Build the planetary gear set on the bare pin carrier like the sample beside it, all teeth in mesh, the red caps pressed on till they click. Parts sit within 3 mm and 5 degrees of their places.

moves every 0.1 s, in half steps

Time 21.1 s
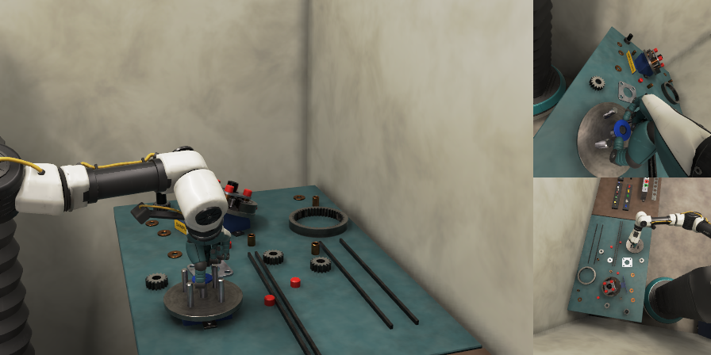C519 R467647524502600497495503600021t517522607i517570608m506545565r490541558l478541552e395582481

R496502500502500477500
R495502502500500476500
R497506503501498483500
R497508503
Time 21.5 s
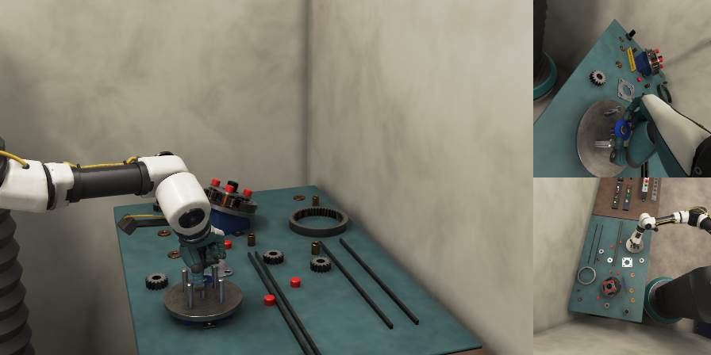C519 R467648523517599498495503600020t517522607i517570608m506545565r490541558l478541552e392577474

R497506503501500498500
hold
hold
hold
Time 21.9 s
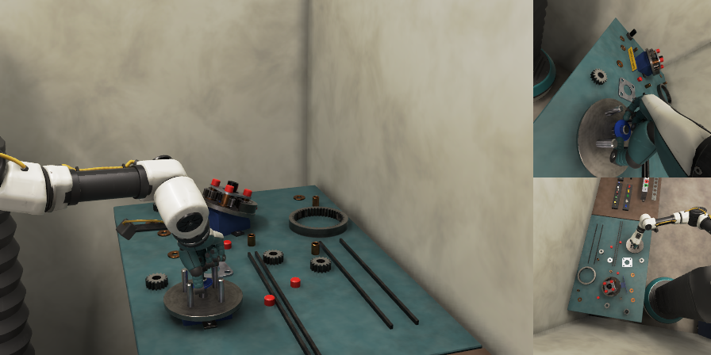C519 R467649523518598499495502600020t517522607i517570608m506545565r490541558l478541552e391578475

Rt500501499i500497499
R499498502t501500500i500499500
Rt500498500i500502500
Rt500495500i500505500
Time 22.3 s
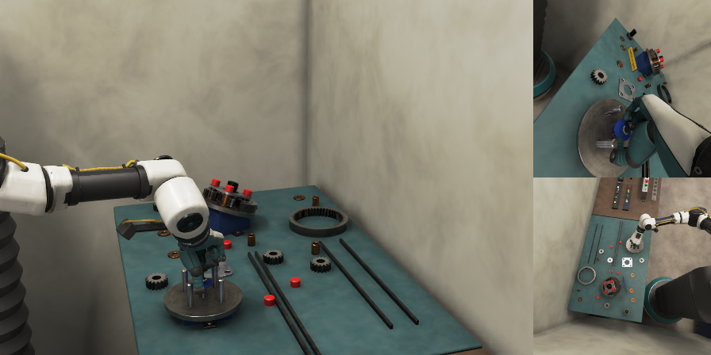C519 R467649524517598499495502600021t517521607i517570608m506545565r490541558l478541552e391578475

Rt499497500m500500501r500500501l500500501
Ri499503500m500499505r500500503l500500503
Rm500500506r500500504l500499503
Rt500501499m500500506l500500503
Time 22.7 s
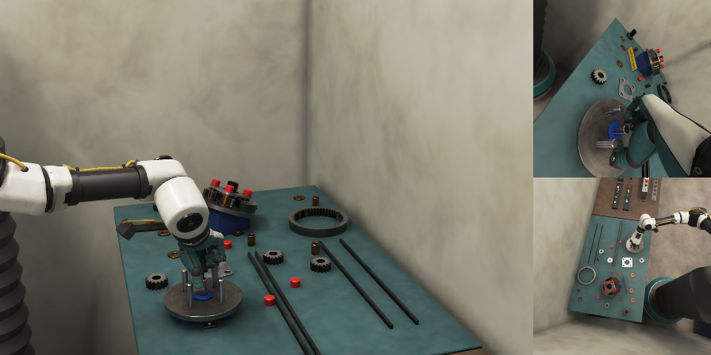C519 R467649524517598499495502600026t516518607i516575608m506544569r490541561l478541555e391578475

R499486502m500500505r500500502l500500502
R499468502r500500502
R496450509r500500502l500500502
R489440524r500500502
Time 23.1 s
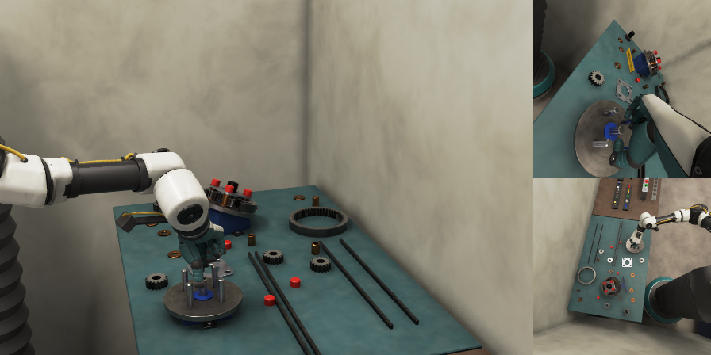C519 R468645524518598498495502600025t516519606i516575608m506544574r490541563l478541557e392574472

R480450548499500502500r500500502l501500501
R469472576499500506500
R464496598500500509500r500499501l501499501
R462512606500500509500r500499501
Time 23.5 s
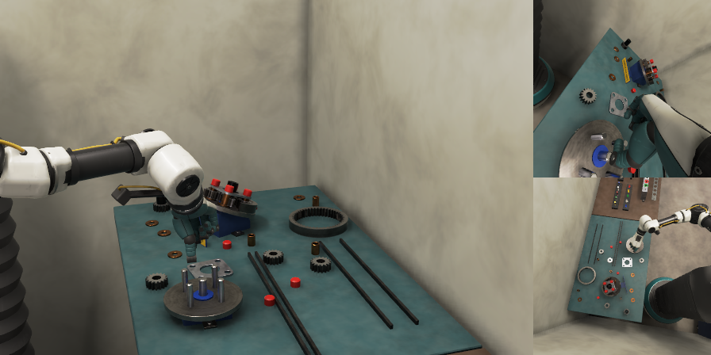C519 R462639536514599498495502600025t516519606i516575608m506544574r490541565l478540558e392577474

R462518606500500509500
R462522606499500511500l500499501
R462522606499500513500
R462524606499500513500
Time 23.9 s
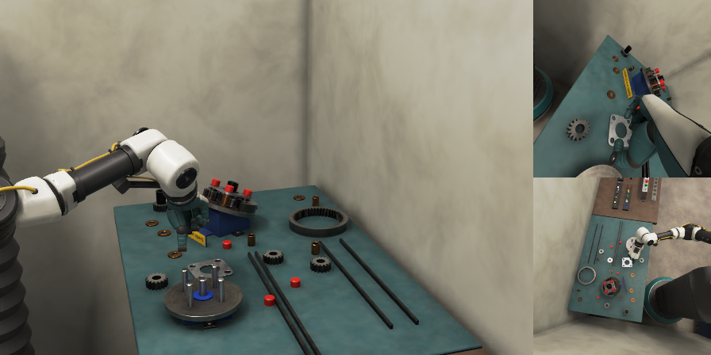C519 R455643556507600498495502600025t516519606i516575608m506544574r490540566l478539560e388599493

R463522600498500510500
R466522592499500506500
R469522581500500504500
R474524565
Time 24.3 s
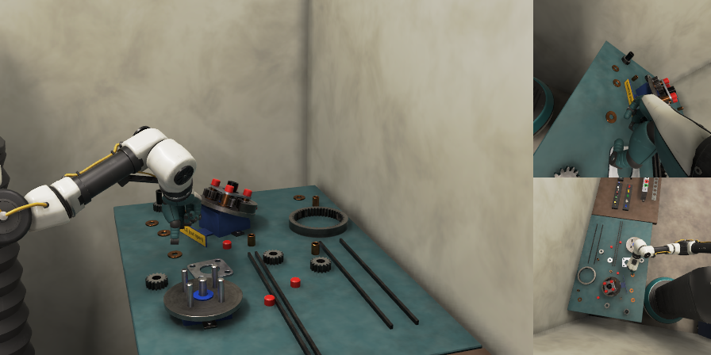C519 R449648574502600498495502600025t516519606i516575608m506544574r490540566l478539560e383610516

R479526550499500502500
R486528535499500502500
R493522521
R496510509
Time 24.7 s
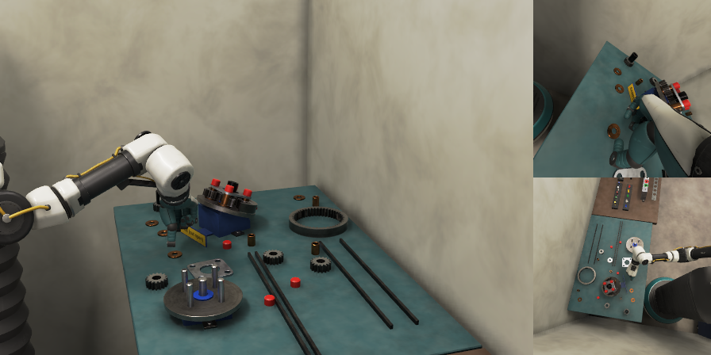C519 R446653582500600497494503600025t516519606i516575608m506544574r490540566l478539560e380613525

hold
hold
hold
hold
R497514501t500501500i500499499
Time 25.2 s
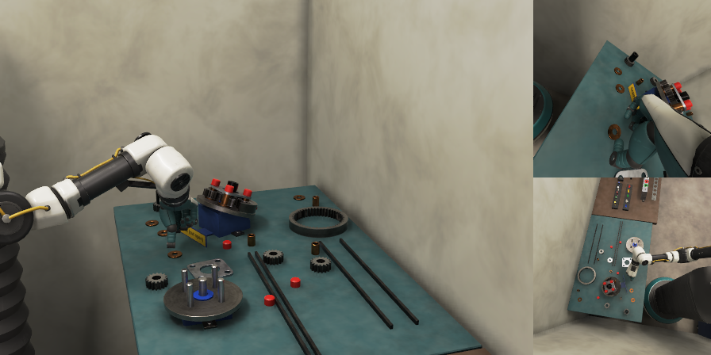C519 R446654582501600497495503600025t516519606i516575608m506544574r490540566l478539560e379614526

R497532501
R497540503
R499532502500500500500
R499522502
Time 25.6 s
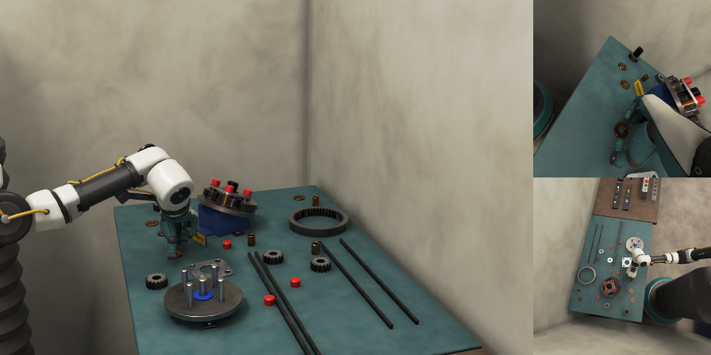C519 R446661582500600497494503600024t516520606i516574607m506544574r490540566l478539560e378614527

R499516502
hold
hold
Ri500501501
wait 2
Rt500504500i500496501
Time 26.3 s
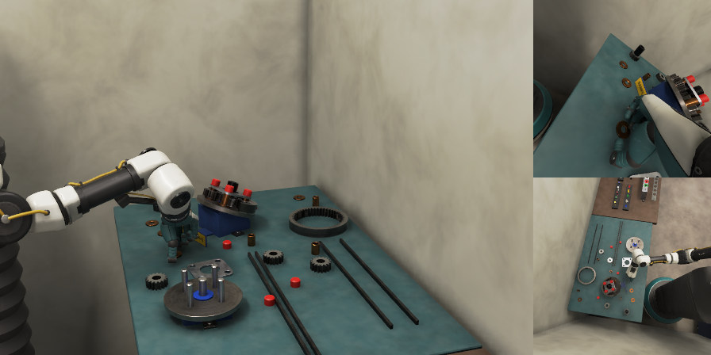C519 R446663582500600498494502600024t516520606i517573607m506544574r490540566l478539560e378614527

hold
Rt501504500i500496501
R498500499t501503500i501496501
Ri501496501
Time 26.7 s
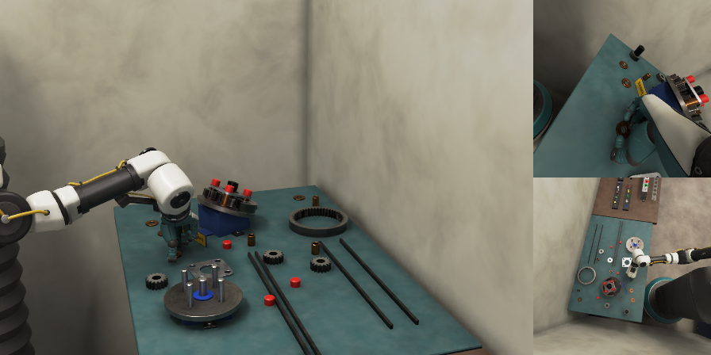C519 R446662582500600498494502600016t517525606i517568607m506544574r490540566l478539560e378614527

Rt500502500i500496501
Rt500499500i499500500
Rt500502499i500498499m500500498r500500498l501500498
R498496499m500500497r500500497
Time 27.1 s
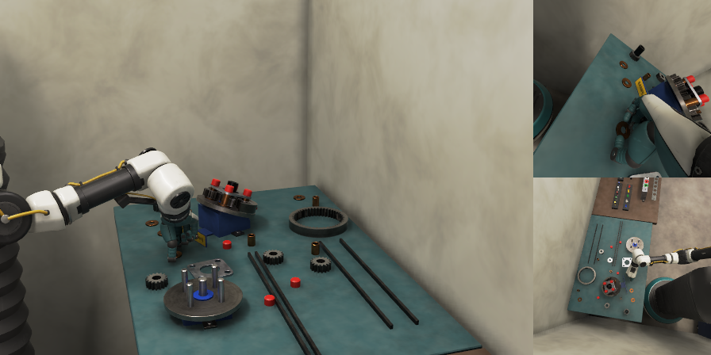C519 R446663582500600498494502600016t517525606i517567607m506544573r490540565l479539559e378614527

R497484501t500504499i500496499m500500497l501501497
R500468496m500500497r500500497
R505452489i501495499m500500497r500500497l501500497
R513442471500502500500m500500497l500500498
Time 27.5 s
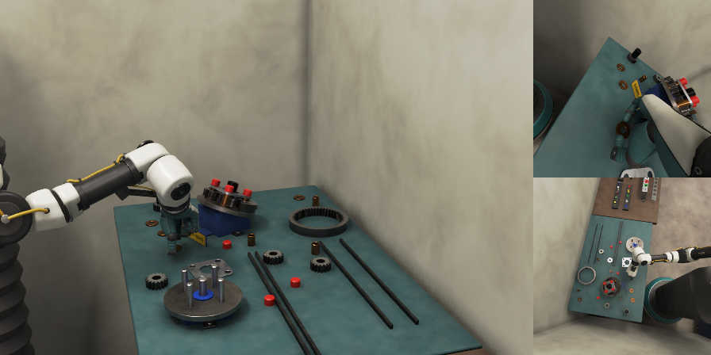C519 R446657580500600497495503600015t517525607i517567608m506544569r490540561l479539555e379614525

R524440449500506500500m500500497r500500497l500500498
R534446426500508500500
R543452412500510500500m500500497r500501498l500501498
R547456403499510502500
